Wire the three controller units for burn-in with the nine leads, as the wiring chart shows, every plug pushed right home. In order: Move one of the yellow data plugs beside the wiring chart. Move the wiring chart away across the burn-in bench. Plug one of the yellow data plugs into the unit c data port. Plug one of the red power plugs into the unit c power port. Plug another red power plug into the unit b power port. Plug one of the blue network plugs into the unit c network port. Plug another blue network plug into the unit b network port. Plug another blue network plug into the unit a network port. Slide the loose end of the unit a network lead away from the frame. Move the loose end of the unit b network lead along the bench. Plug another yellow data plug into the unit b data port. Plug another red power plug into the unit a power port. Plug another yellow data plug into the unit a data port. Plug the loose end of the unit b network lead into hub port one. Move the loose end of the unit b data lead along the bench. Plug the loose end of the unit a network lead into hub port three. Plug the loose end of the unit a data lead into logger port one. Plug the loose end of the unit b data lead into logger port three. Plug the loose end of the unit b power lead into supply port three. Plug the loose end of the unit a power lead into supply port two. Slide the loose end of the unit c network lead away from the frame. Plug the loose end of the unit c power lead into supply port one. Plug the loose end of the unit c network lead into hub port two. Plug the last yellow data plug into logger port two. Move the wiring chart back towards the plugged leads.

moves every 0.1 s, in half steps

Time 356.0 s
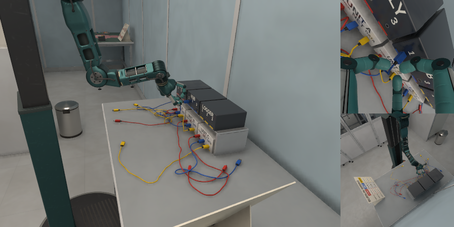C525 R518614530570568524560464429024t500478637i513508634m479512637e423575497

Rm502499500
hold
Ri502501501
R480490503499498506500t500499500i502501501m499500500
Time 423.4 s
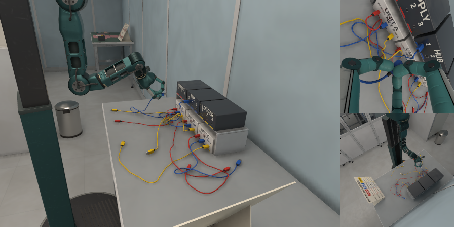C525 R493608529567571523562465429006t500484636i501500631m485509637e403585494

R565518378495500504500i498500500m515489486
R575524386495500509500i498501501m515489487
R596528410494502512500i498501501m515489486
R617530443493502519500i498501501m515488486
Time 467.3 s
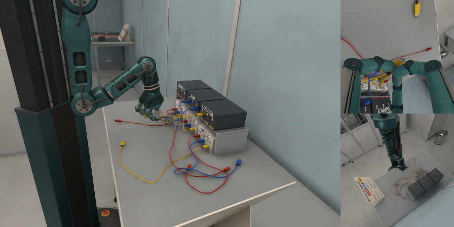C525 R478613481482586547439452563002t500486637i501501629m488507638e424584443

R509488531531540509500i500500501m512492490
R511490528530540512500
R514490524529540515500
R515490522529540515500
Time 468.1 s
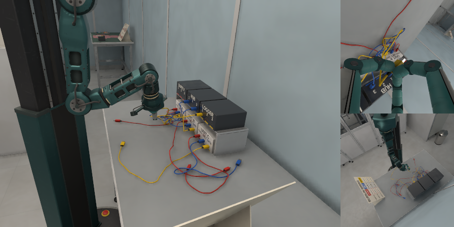C525 R486608491505557582491419557002t500486637i501501629m488507638e420584444

R524494508526540521500
R527496505525540524500
R527498500525538524500
R521498498518530518500
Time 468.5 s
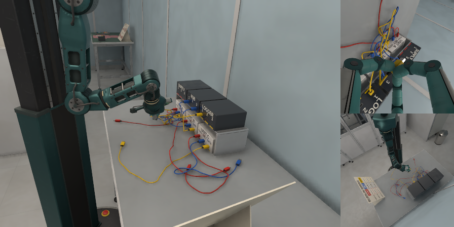C525 R492607492520544587519411541002t500486637i501500629m488507638e420584445

R511498499509516509500
hold
hold
hold
R510500497510514511500
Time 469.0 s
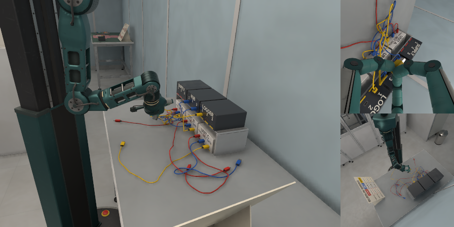C525 R493607492523543587523410538002t500486637i501500629m488507638e420584445

R522500494519530520500
R529502491524538526500
R528504489522536527500
R527504487523536529500
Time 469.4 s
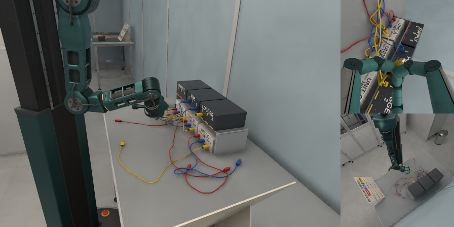C525 R498607491537535586545412517002t500486637i501500629m488507638e420584446

R526504485523536529500
R525506483523536529500
R524508482523534529500
R523512478522534532500t500509494
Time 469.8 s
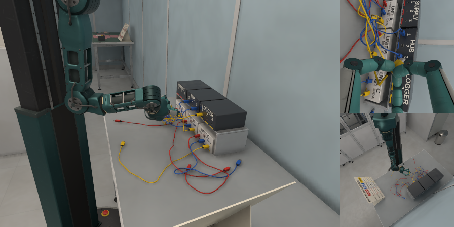C525 R504608487551531580563424489002t500486637i501500629m488507638e420584447

R520512477522534532500t500510493i499500500m513492489
R520512477524534531500m513492489
R518514478524532531500t500509493
R517516476525530533500m513492490
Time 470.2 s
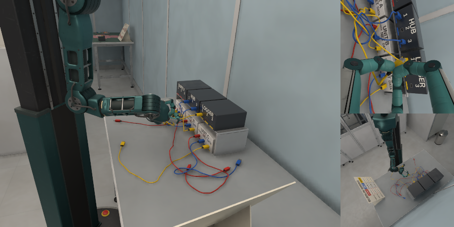C525 R508611482563532571573444461002t500486637i501500629m488507638e421584448

R515516475525530533500t500510492i499500499m514491488
R513516476525530533500t500510493m513492489
R512518474525530533500t500509494i500500501m513492490
R510518475525528534500m513492490
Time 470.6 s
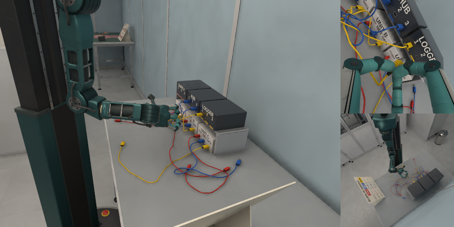C525 R511615477569536563572471437002t500486637i500500629m488507638e421584448

R508518476525528534500t500508495i502501503m511493491
R507518477527526533500t500509494i501500501m513492490
R504518476527526533500
R502518477528526535500t500510493m513492489
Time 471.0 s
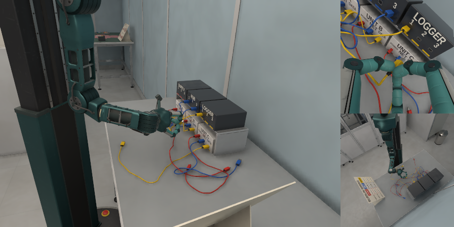C525 R513619471571542557562502422002t500486638i501500629m488507638e422584449

R500518478530526534500t500509493
R499518480529524533500t500510493i499500500m514491488
R499516480531522532500t500511492i498499499m515491487
R498516481532522534500t500510493i499500500m514491488
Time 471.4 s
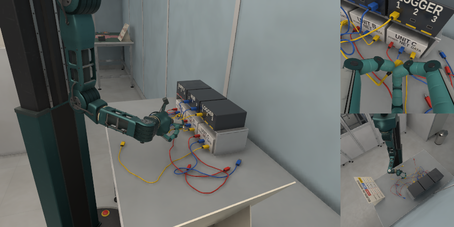C525 R513623467569547554543533416002t500486637i500500629m488507638e423584449

R498514481531520532500m513492489
R498510487519514520500t500511492m515491487
Ri498499499m516490486
Rt500509493i501501501m513492489
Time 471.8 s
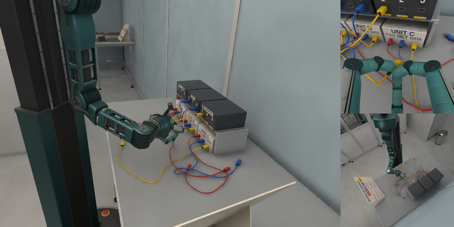C525 R513625464568550554528551419002t500486637i500500629m488507638e424584449

hold
hold
R500498500
Re498506501
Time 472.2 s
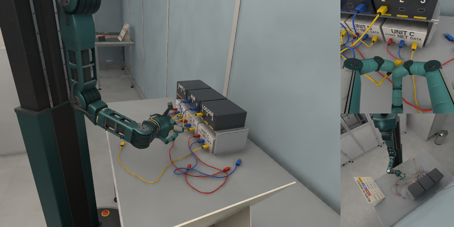C525 R513625464568550554529550418002t500486637i501500629m488507638e424584449

Re498512501
Re496518502
Re496520502
Re495524503
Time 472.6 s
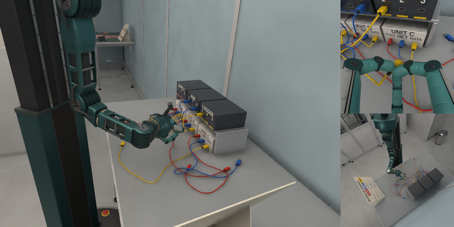C525 R513625464568550554529550418002t500486637i501500629m488507638e423588449

Re495528503
R500498500e495532503
Re496536502
Re496538502
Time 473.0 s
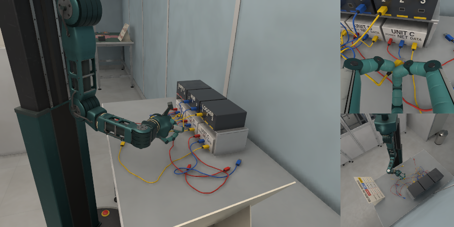C525 R513624464568550554529550418002t500486637i501500629m488507638e422594450

Re496540502
Re498542501
Re500544500
Re500544500
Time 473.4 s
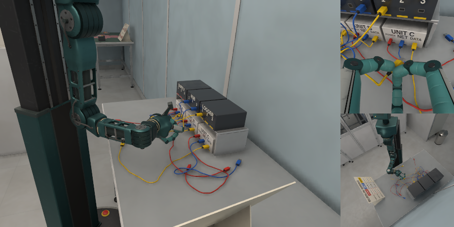C525 R513624464568550554529550418002t500486637i501500629m488507638e421603451

Re502544499
Re504544498
Re505544497
Re505544497
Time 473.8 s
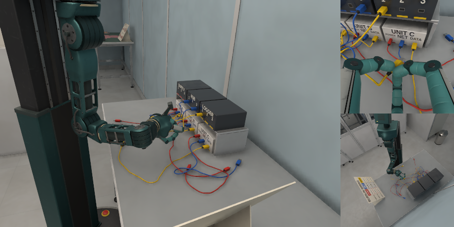C525 R513624464568550554529550418002t500486637i501500629m488507638e421612450

Re507544497
Re509544496
Re511544495
R500500500e513544494
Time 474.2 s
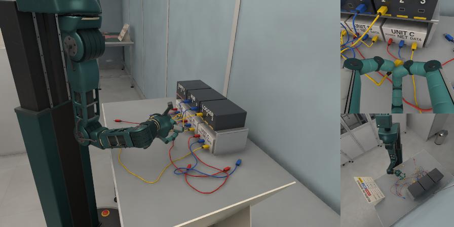C525 R513624464568550554529550418002t500486637i501500629m488507638e423621450

Re513544494
Re513538494
Re511532495
R500502500e511524495
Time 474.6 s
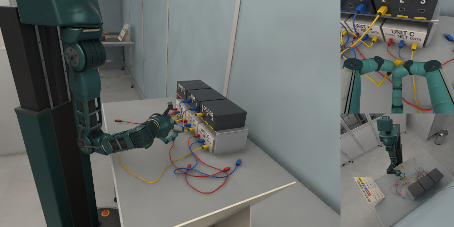C525 R512624464568550554529550418002t500486637i501500629m488507638e425629448

Re509520496
hold
Re505512497
hold
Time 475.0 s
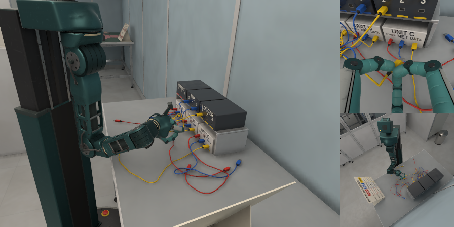C525 R512625464568550554529550418002t500486637i501500629m488507638e426632448

hold
hold
hold
R522488500519488502500
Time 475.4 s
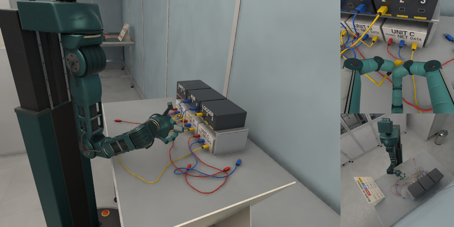C525 R513624465567549555529551419002t500486637i501500629m488507638e426633448

R545474501535476503500
R558472501544470503500
R558478501545472505500t500510493i499500500m514491487
R556484502545472505500t500511492i498499499m516491486
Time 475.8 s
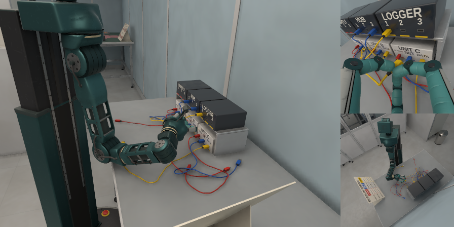C525 R524619466552530580541574446002t500486637i500500629m488507638e442632439

R555490503544472503500t500512492i497498498m517490485
R555500504544474503500t500511493i499499500m515491487
R557506503539476503500t500509494i502501502m513492489
R553506508524484504500
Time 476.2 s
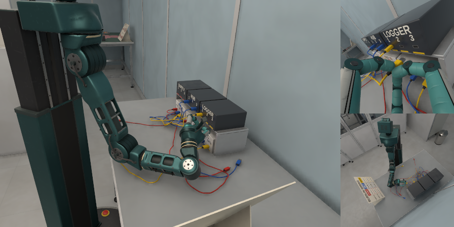C525 R535617467535504594547586479002t500486638i500500629m488507638e460627434

R545502511510494502500i502501501m514492488
R526500507t500510493i499500500m515491487
R508500503i500500501m514492488
Rt500506496i504502504m509494492
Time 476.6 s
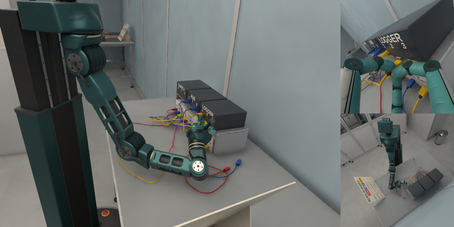C525 R539617468533503594547586481002t500486638i500500629m488507638e467624433

Rm509494492
Rt500507495i503502503m511493491
Rt500508494i501500500m512492489
R504500500500498500500t500509494i499499499m513492489
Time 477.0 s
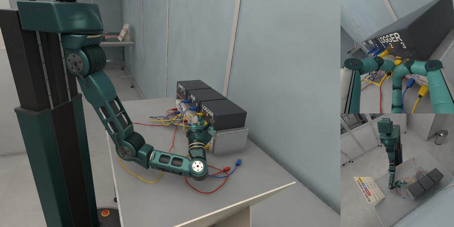C525 R540618468534503594546586481003t500486638i502501631m488507638e466624433

R513500500500496500500
R519500502500496500500t500507495i501500501m511493491
R517500503498496501500t500506496i502501502m509494492
R512500503m509494492
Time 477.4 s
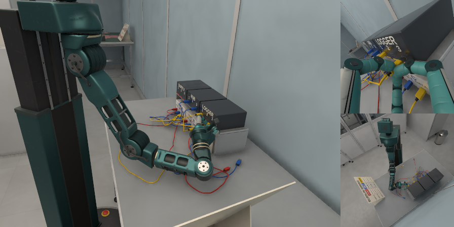C525 R543618469531503595547586482004t500486638i503502631m488507638e471621432

R510500502m509494492
R505500502t500507495i499500500m511493491
R505500502t500508495i498499499m512492490
Rt500509494i497498498m514492489
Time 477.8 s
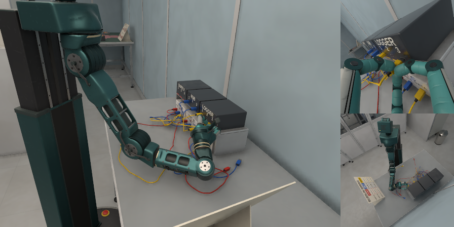C525 R543618469531504595547587482004t500486638i503502631m488507638e472621432

Rt500511492i496498496m515491487
Rt500512492i495497496m516490486
Rt500512491i495497496m517490485
hold
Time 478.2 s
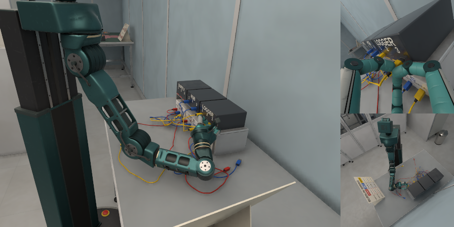C525 R543618469531504595547586482002t500486637i499500628m489507637e472620432

Ri498499498
hold
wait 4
R504500500t500517486i493496494m523486477
R504500500500502500500t500523480i487492486m529483466
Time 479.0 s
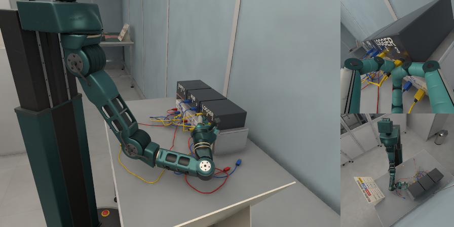C525 R543618469531504595547587482002t500487637i498499627m489506637e472620432

R505500502500504500500t500524479i487492486m529483465
R505500502500506500500t500525478i491495492m531482464
R507500501500508500500i498499502
R509500500500508500500i501501507
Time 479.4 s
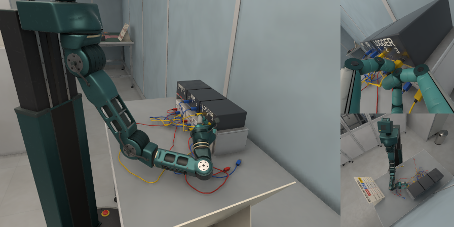C525 R544618469534504594546587480012t500487638i485491615m489506638e471621432

R514500502500508500500
R519500502500508500500t500525477i500500501m531482463
R521502503500510500500i498499496
R524502504500510500500
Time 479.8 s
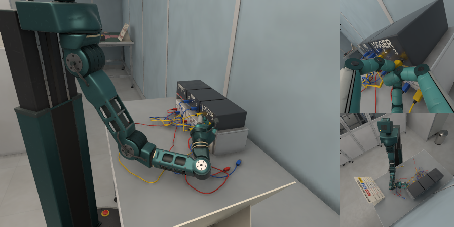C525 R545618469538503593545586478011t500487638i486492620m489506638e469622433

R525502506500508500500
R522502505500508500500t500526476i501500501
hold
hold
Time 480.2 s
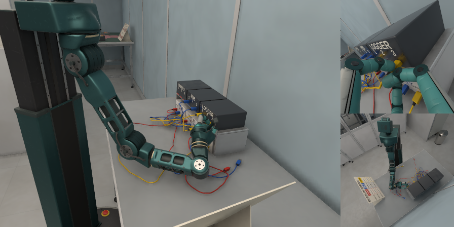C525 R545617469541503591545586477012t500487638i485492618m489506638e468623433

R520502504t500524477i502501502m530483466
R517502503t500522482i504503505m527484473
R512502503t500519485i507504507m523486478
R510502502t500515489i509505509m519489484
